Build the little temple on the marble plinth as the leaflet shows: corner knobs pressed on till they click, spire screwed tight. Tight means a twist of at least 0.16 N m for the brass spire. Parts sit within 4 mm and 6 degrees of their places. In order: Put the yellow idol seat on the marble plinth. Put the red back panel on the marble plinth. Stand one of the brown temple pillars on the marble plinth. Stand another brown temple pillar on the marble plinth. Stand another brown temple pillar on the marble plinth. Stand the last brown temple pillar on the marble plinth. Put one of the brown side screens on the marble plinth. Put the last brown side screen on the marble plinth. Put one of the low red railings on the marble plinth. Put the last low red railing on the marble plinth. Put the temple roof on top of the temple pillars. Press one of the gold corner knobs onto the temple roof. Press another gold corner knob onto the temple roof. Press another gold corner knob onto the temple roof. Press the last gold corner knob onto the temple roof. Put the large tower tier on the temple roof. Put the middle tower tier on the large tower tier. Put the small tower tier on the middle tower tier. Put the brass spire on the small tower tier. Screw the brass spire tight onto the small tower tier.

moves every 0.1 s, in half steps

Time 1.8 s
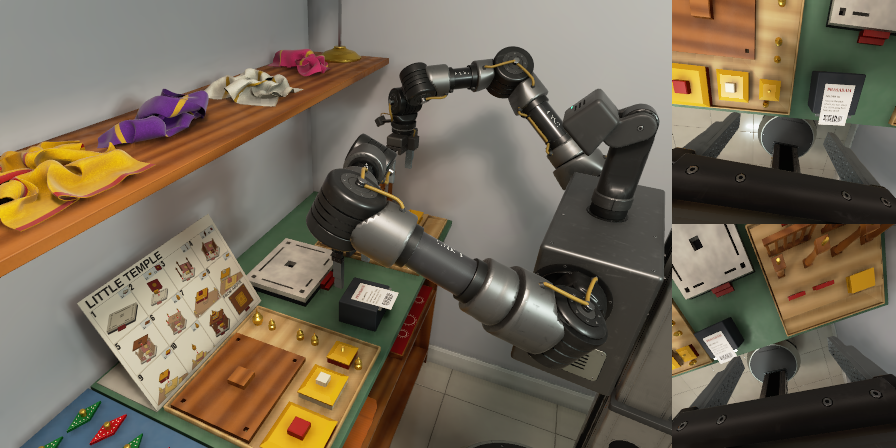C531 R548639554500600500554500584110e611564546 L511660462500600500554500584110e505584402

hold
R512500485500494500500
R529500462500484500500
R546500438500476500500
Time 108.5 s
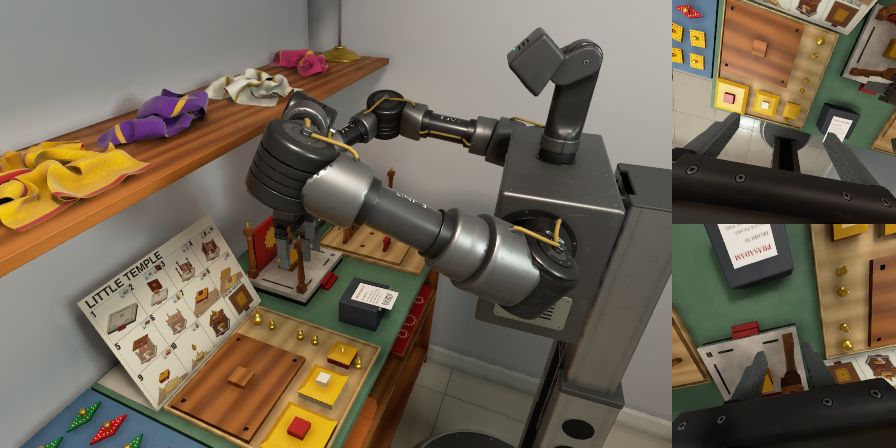C531 R485678508499600500457500410046e534588539 L481635448500600500538500593110e486560388

R542494558
R545498585
R547500598
R547500605
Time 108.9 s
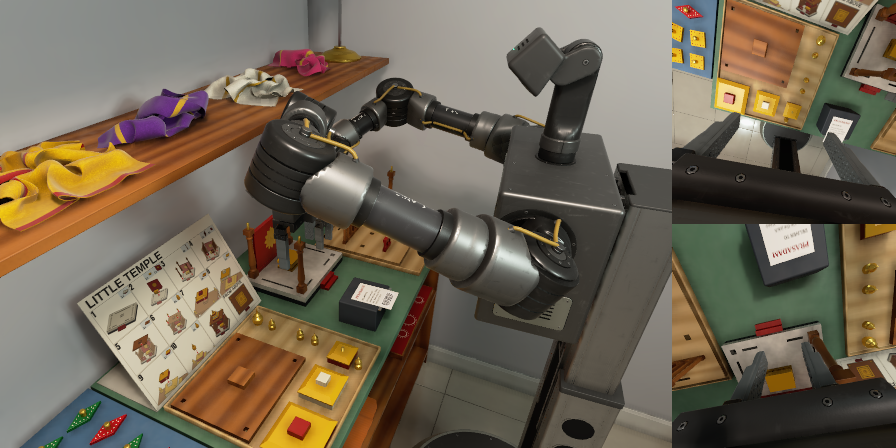C531 R494677523500600500457500410046e542584554 L481635448500600500538500593110e486560388

R547500605
R543500603
R544500606500500500504e560492563
R543500603
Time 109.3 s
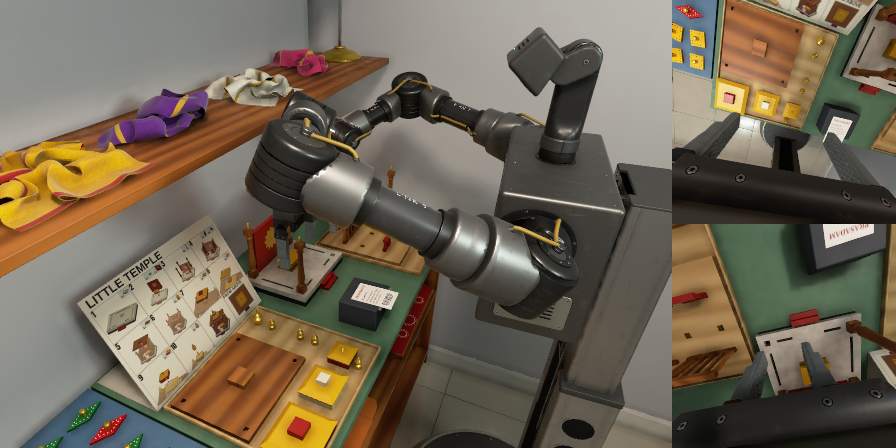C531 R502677542500600500457499410046e555583569 L481635448500600500538500593110e486560388

R544502606
R543502608
R542502605
R543502603
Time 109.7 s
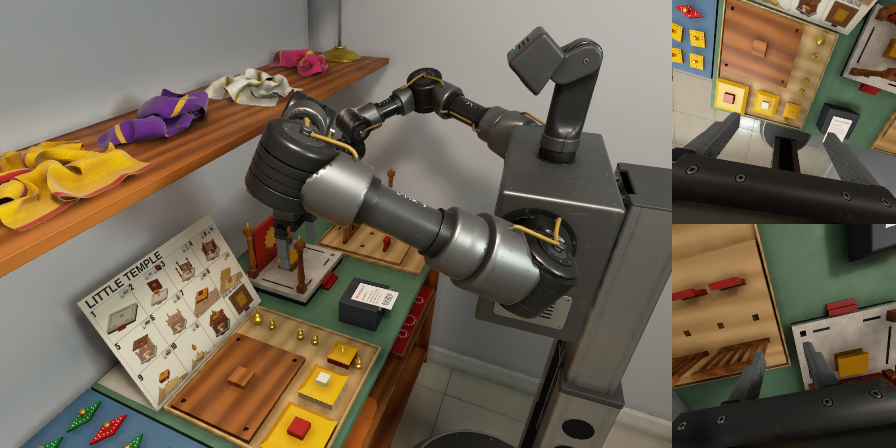C531 R512678567499600499457499410050e567583579 L481635448500600500538500593110e486560388

R542500605
R544500606e546496526
R542502605e541498522
R540502604e538516523
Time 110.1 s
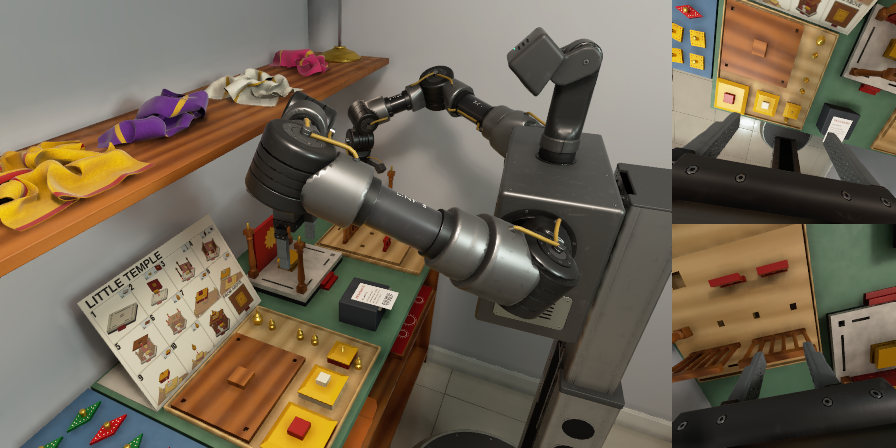C531 R521678588500600499457499410050e577583585 L481635448500600500538500593110e486560388

R542502605e533522521
R544504606
R544502606503500499500
R543502603e509518505
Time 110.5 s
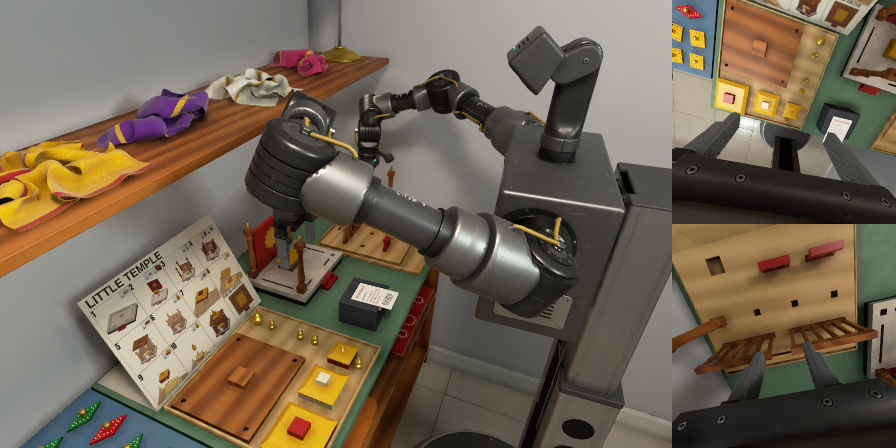C531 R530679610500600499457499410050e583587588 L481635448500600500538500593110e486560388

R544504601e497524501
R549504603
R549504599
R549504582e476536495
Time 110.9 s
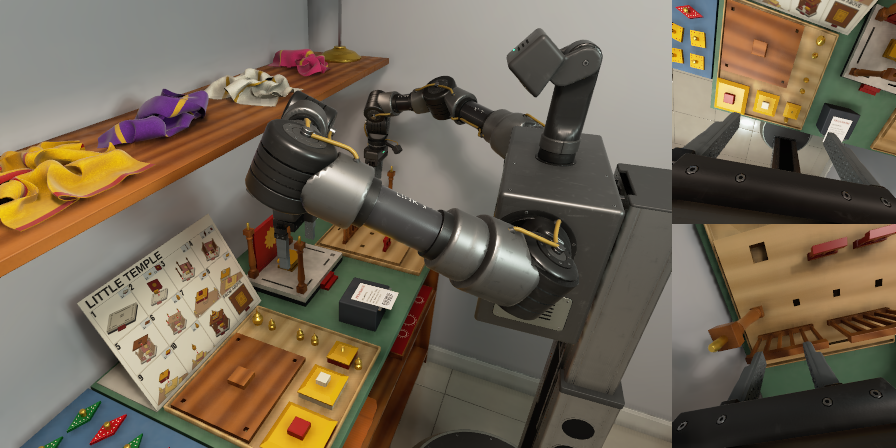C531 R539679632500600499457499410050e581592588 L481635448500600500538500593110e486560388

R542502560
R528500534
hold
hold
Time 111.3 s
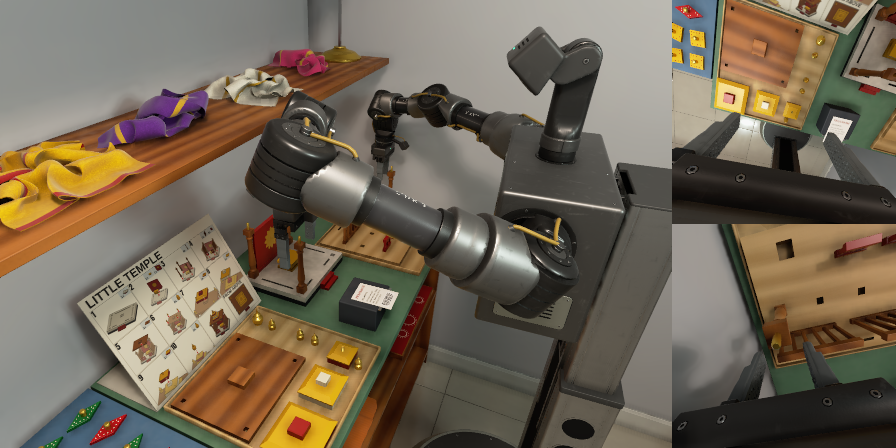C531 R545680640500600500457500410050e578597587 L481635448500600500538500593110e486560388

hold
hold
R516508491
R532514482
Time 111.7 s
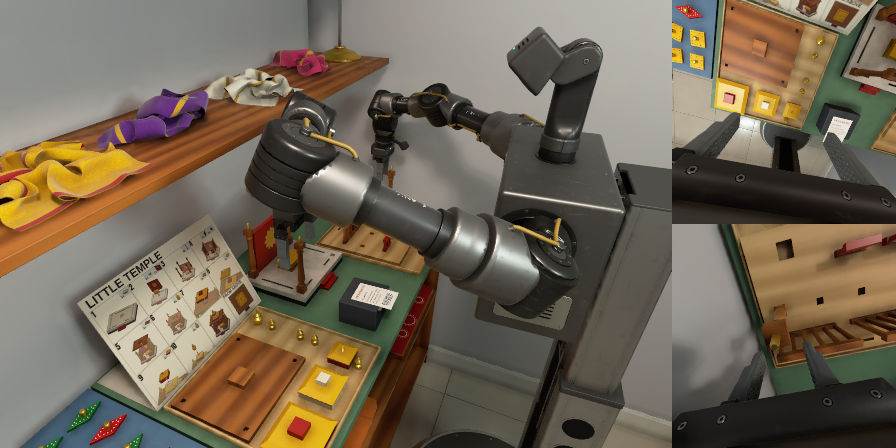C531 R545680640500600500457500410050e580596588 L481635448500600500538500593110e486560388

R542516479
R539514482
R523508489
R507504494
